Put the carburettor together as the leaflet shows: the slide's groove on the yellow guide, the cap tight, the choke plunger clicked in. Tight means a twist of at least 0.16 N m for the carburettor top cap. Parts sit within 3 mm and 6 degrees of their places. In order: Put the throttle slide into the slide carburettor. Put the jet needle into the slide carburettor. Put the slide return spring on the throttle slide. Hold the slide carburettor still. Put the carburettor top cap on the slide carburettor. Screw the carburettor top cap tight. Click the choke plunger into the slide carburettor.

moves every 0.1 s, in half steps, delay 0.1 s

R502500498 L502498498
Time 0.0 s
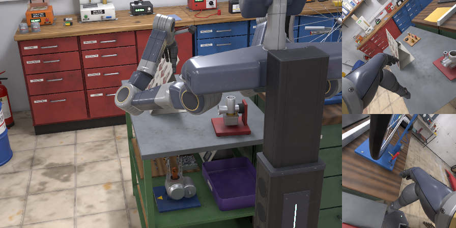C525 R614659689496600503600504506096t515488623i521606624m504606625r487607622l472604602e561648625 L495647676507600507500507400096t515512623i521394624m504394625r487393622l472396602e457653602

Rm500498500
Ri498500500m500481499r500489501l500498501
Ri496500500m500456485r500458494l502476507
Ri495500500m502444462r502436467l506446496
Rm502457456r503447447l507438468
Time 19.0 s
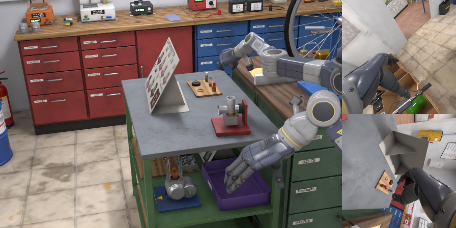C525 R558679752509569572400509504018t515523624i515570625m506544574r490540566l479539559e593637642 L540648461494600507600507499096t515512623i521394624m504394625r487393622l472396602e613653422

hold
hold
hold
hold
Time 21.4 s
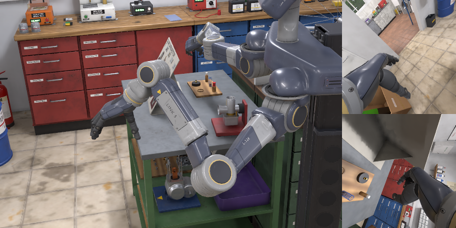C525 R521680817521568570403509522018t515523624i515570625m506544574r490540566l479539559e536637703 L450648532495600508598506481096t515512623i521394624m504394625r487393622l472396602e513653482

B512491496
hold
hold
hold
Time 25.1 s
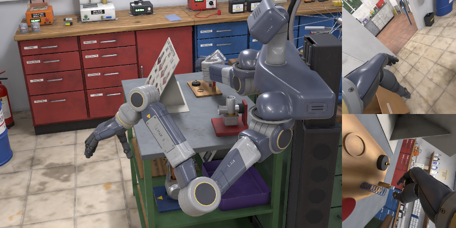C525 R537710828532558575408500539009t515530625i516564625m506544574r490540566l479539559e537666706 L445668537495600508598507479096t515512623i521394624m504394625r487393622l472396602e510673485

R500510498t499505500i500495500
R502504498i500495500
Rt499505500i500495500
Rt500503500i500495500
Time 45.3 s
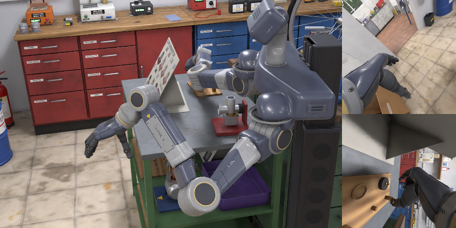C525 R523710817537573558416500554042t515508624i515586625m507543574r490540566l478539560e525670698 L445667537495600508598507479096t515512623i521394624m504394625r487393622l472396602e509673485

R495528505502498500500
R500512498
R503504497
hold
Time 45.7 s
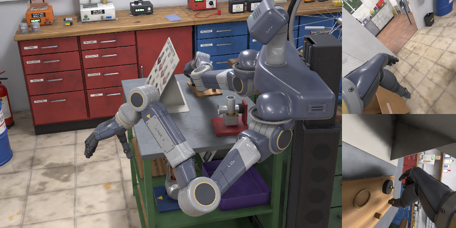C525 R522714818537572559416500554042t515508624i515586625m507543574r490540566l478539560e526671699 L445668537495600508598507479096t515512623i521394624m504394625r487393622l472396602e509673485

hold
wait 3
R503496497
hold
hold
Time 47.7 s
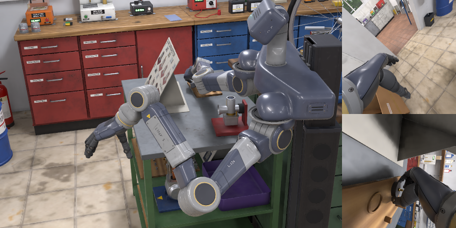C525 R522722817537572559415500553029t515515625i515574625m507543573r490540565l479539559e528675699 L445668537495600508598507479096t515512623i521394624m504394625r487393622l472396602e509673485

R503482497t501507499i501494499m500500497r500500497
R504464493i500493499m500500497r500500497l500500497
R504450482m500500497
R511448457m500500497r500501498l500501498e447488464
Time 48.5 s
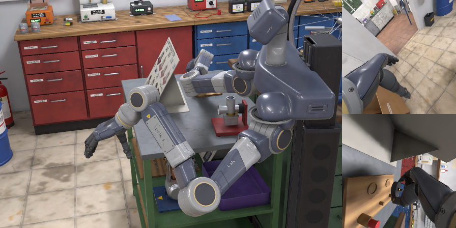C525 R525706802536572559415499553028t515515624i514574625m507543567r490541560l479540554e512673686 L445668537495600508598506480096t515512623i521394624m504394625r487393622l472396602e509673485

R511488470
R507494485
hold
hold
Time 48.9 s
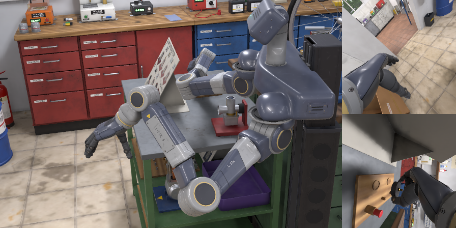C525 R527705798537572559415500553029t515515624i514574625m507544566r490542559l478541553e510674683 L445668537495600508598507479096t515512623i521394624m504394625r487393622l472396602e509673485

hold
hold
R502494498e496488499 L502496498
R500486498t499507499e496482499 L502488498e500488500
R500474498e498476498 L502476498e500476500
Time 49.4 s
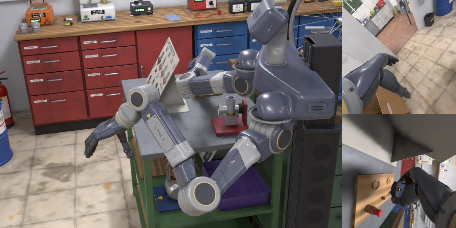C525 R527703798537572559415500553029t515516624i514574625m507544566r490542559l478541553e509672684 L445666537495600508598507479096t515512623i521394624m504394625r487393622l472396602e509672485

R502464498e500466498 L503464497e500464500
R502454498e500458500 L503454497e498456502
R503446497e498456500 L502446498e495450503
R503446497e498456500 L502448498e495452503
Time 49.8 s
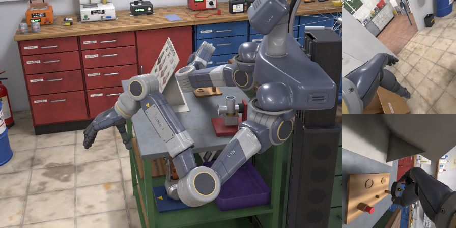C525 R527694798537572559415500553029t514516624i514574625m507544566r490542559l478541553e509663684 L445657537495600508598506479096t515512623i521394624m504394625r487393622l472396602e509663485

R502454498e498458500 L502456498e498458502
R502460498e500462500 L502462498e500462502
R502460498e500462500 L500462498e500462500
R502462498e500462498 L502462498e500462500
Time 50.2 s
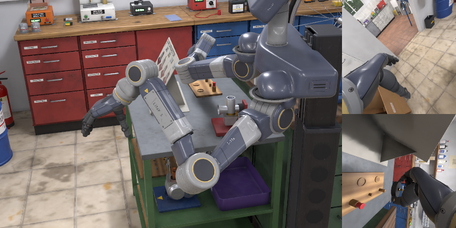C525 R527684798537572559415500553029t514516624i514574625m507544566r490542559l478541553e509654684 L445647537495600508598507479096t515512623i521394624m504394625r487393622l472396602e509653485

R502460498e500460498 L503460497e500462500
R502456498e500458500 L503456497e500458502
R502452498e498456500 L502454498e498456502
R502460498e498462498 L502462498e500462502
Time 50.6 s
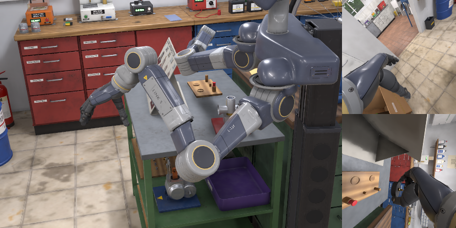C525 R527675798537572559415500553029t514516624i514574625m507544566r490542559l478541553e509645684 L445638537495600508598507480096t515512623i521394624m504394625r487393622l472396602e509644485

R500460498e498462498 L502462498e500462500
R500460498e498462498 L502460498e500460500
R503460497e498462498 L503460497e500462502
R503462497e500464498 L503464497e502464500
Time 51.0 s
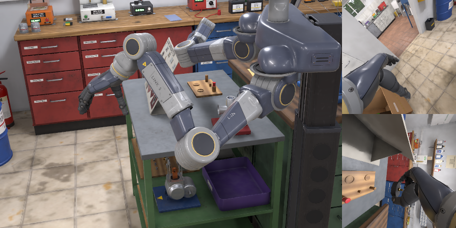C525 R527667798537572559415500553029t514516624i514574625m507544566r490542559l478541553e509636684 L445629537495600508598506480096t515512623i521394624m504394625r487393622l472396602e509636485

R502470498e500466498 L502472498e504470501
R502482498e500478498 L502484498e502482500
hold
hold
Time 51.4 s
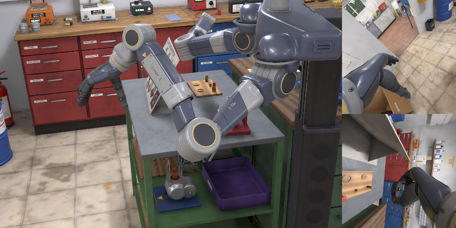C525 R527663798537572559415500553029t514516624i514574625m507544566r490542559l478541553e510631684 L445626537495600508598507480096t515512623i521394624m504394625r487393622l472396602e509631485

hold
hold
hold
hold
B494505502
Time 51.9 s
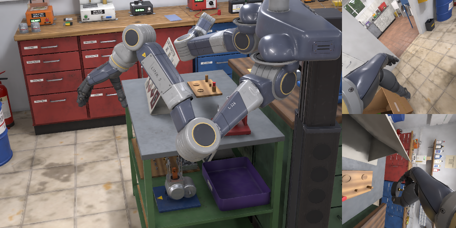C525 R527663798537572559415500553029t514516624i514574625m507544566r490542559l478541553e510631684 L445626537495600508598507479096t515512623i521394624m504394625r487393622l472396602e509631485

Rt501507500i501493499 B484511506
L508498492 B475517509
B468523512
B461528514
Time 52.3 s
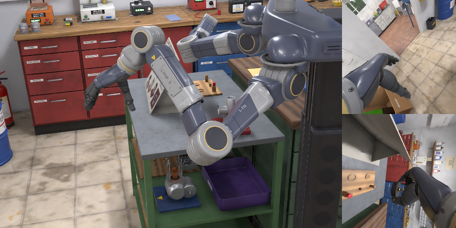C525 R531663789535572559414500551029t514516625i515574625m507544566r490542559l478541553e517631674 L456626526495600508598506482096t515512623i521394624m504394625r487393622l472396602e522632475

B455532516
B450534518
B448536519
B447537519
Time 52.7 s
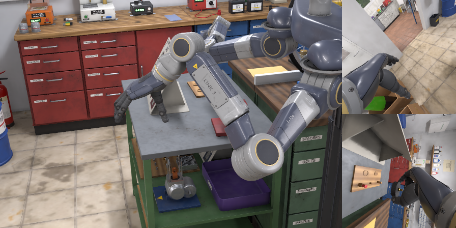C525 R541663771532572561411500547029t514516625i515574625m507544566r490542559l478541553e534631656 L481626504494600508599506487096t515512623i521394624m504394625r487393622l472396602e550631457

B446537519
B447536519
B450535518
R500500500 B455532516
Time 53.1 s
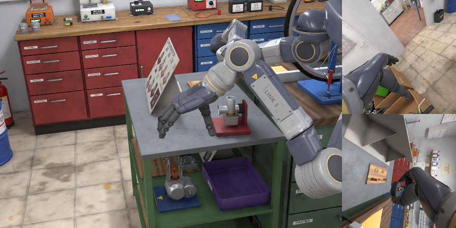C525 R555662751528572563409500541029t514516625i515574625m507544566r490542559l478541553e553631636 L510626482494600508600507493096t515512623i521394624m504394625r487393622l472396602e580631439

B460528514
B467523512
B475518510
B483512507
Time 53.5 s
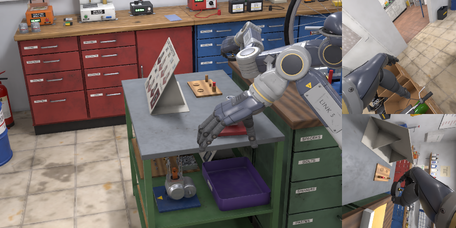C525 R563662739526572564407499538029t514516625i515574625m507544566r490542559l478541553e566631624 L529626468493600507600507497096t515512623i521394624m504394625r487393622l472396602e601631429

B491506503
hold
hold
hold
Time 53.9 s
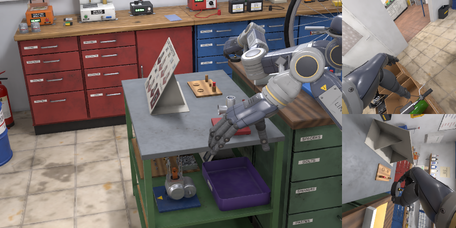C525 R564663738526572564407500537029t514516625i515574625m507544566r490542559l478541553e568631623 L531626467494600507600506497096t515512623i521394624m504394625r487393622l472396602e604631427

hold
hold
hold
hold
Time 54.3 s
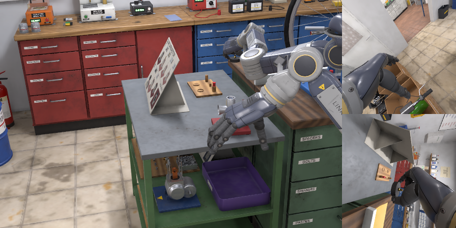C525 R564663738526572564407500537029t514516625i515574625m507544566r490542559l478541553e568631623 L531626467494600507600507497096t515512623i521394624m504394625r487393622l472396602e604631427

hold
hold
R503498497
R502502482500498500500
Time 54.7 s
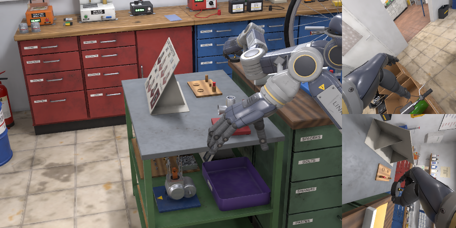C525 R564663738526572564407500537029t514516625i515574625m507544566r490542559l478541553e568631623 L531626467494600507600506497096t515512623i521394624m504394625r487393622l472396602e604631427

R498508463498494502500
R494514441494478501500
R494518425490464500500e491510474
R495520421489456502500e494508480
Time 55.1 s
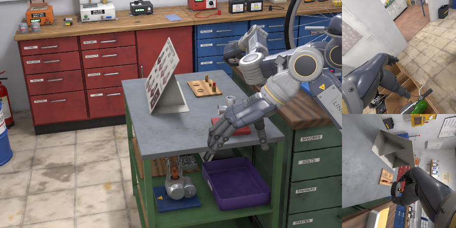C525 R562666726516575564403501522029t514516625i515574625m507544566r490542559l478541553e566634617 L531626467494600507600507497096t515512623i521394624m504394625r487393622l472396602e604631427

R494518425489452502500e500510492
R495520427494450501500e503516495
R496522425497450503500e505518495
R494524425499450504500e506520493
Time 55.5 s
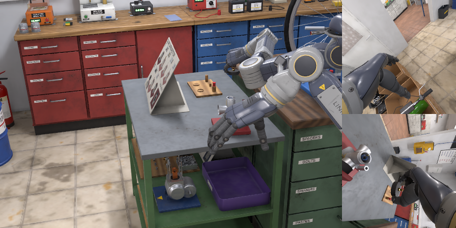C525 R559671710491578562401500486029t514516625i515574625m507544566r490542559l478541553e566638614 L531626467494600507600507497096t515512623i521394624m504394625r487393622l472396602e604631427

R494526427502450502500
R494530425505450503500
R494534427509454504500
R495536439507468504500e506530473
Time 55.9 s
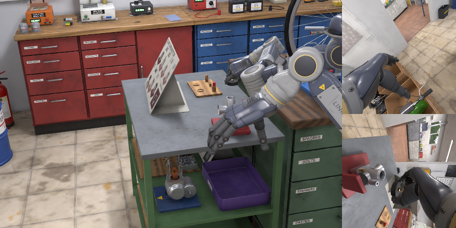C525 R556677693467574559413500451029t514516625i515574625m507544566r490542559l478541553e568645611 L531626467494600507600507497096t515512623i521394624m504394625r487393622l472396602e604631427

R496536454503482503500e502520472
R498526473
R500516490
R502508498498498500500
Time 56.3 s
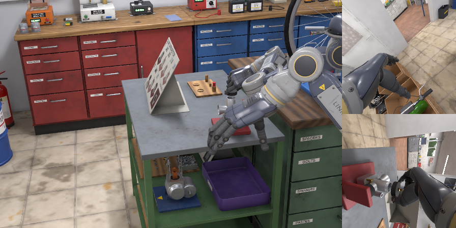C525 R555684687462573557417500445029t514516625i515574625m507544566r490542559l478541553e569649606 L531626467494600507600507497096t515512623i521394624m504394625r487393622l472396602e604631427

hold
hold
hold
hold
Re516528493
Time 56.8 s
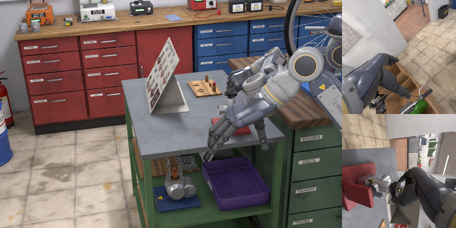C525 R555684687461573556417499444029t514516625i515574625m507544566r490542559l478541553e569649607 L531626467494600507600507497096t515512623i521394624m504394625r487393622l472396602e604631427

Re535556491
Re545562491
R504498501e548558494
Re550554497
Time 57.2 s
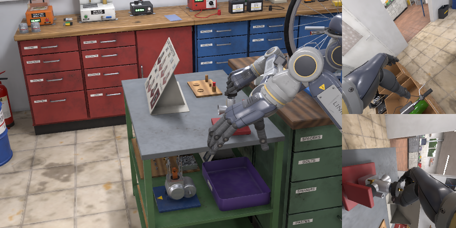C525 R555684687462573556417500444029t514516625i515574625m507544566r490542559l478541553e578661606 L531626467494600507600507497096t515512623i521394624m504394625r487393622l472396602e604631427

Re553552499
Re569562503
Re563548504
Re554536506
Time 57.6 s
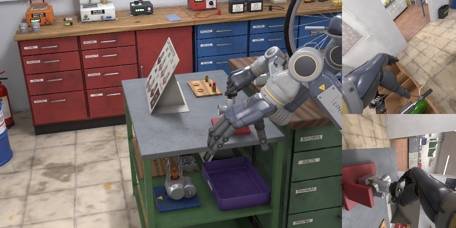C525 R555684687462573556417500444029t514516625i515574625m507544566r490542559l478541553e590671607 L531626467494600507600507497096t515512623i521394624m504394625r487393622l472396602e604631427

Re554530506
Re554526508
Re551522509
Re549520511
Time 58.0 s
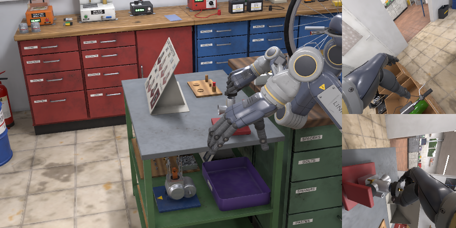C525 R555684687462573556417500444029t514516625i515574625m507544566r490542559l478541553e602677609 L531626467494600507600507497096t515512623i521394624m504394625r487393622l472396602e604631427

Re547516510
R502498498e545512510
Re543510511
hold
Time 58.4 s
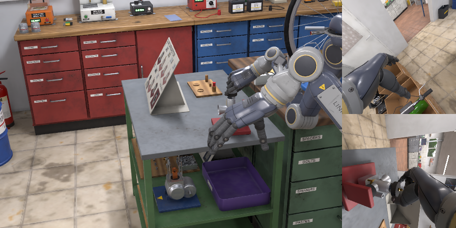C525 R555684687461573556417500444029t514516625i515574625m507544566r490542559l478541553e612680612 L531626467494600507600507497096t515512623i521394624m504394625r487393622l472396602e604631427

hold
R500498500
hold
hold
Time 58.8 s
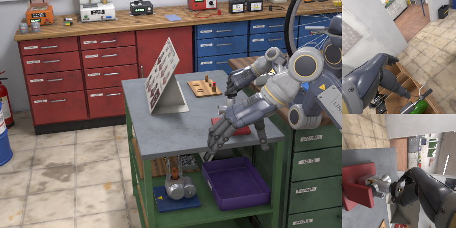C525 R555684687461573556417499444029t514516625i515574625m507544566r490542559l478541553e612680612 L531626467494600507600507497096t515512623i521394624m504394625r487393622l472396602e604631427

R502500500t501508499i501492499
R500504500t502513498i502487497m500500499r499500499
R500506500t502516498i502485497m500500498r499501498l500501499
R500508500i502484497m500501498l500501498
R500512498t501516497m500501498r500501498
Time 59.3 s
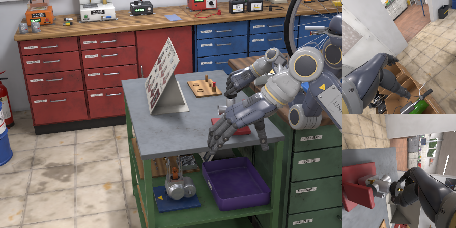C525 R555685687461573556417499444028t515516625i515573625m507544565r490542558l478541553e612680611 L531626467494600507600507497096t515512623i521394624m504394625r487393622l472396602e604631427

R502516498r500501498
R502514500m500500499l500500499
R502508500500502500500
R502502498500512500500
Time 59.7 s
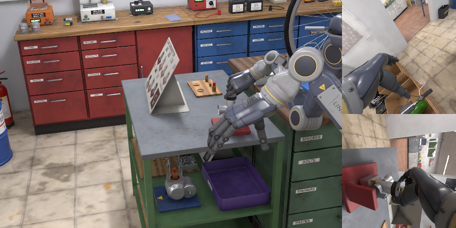C525 R554688687461573556417499444028t515517624i515573625m507545563r490543556l478542551e613681610 L531626467494600507600507497096t515512623i521394624m504394625r487393622l472396602e604631427

R501502496500522500500
R498502498500532500500
R497502497500542500500
R495502497500554498500
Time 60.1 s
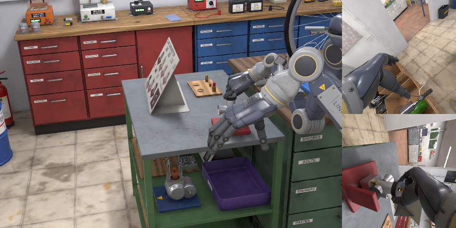C525 R554688687473573563408499461028t514517624i515573625m507545563r490543556l478542551e615683604 L531626467494600507600507497096t515512623i521394624m504394625r487393622l472396602e604631427

R495502497498562498500
R494502499496566499500
R494500501494566501500
R494498501489566502500
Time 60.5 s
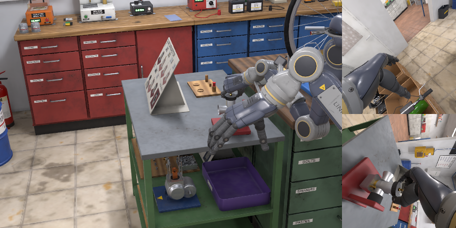C525 R554688687504575566400500507028t513517624i515574625m507545563r490543556l478542551e615684598 L531626466494600507600507497096t515512623i521394624m504394625r487393622l472396602e604631427

R495498503485566505500
R495498505479566510500
R497498505477566513500
R499498506476566517500
